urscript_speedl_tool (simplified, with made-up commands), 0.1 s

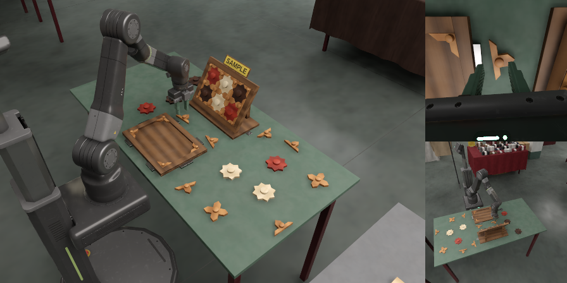R -141 1004 1319, -1 100 -1, 73 1 68, 38. Base. Camera 1061, 0 67 74, 100 0 0

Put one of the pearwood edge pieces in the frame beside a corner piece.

speedl(in_tool([-0.010, 0.015, 0.008, 0.00, 0.00, 0.00]), a=5)
rq_move(166)
set_base([0.000, 0.000, 0.00])
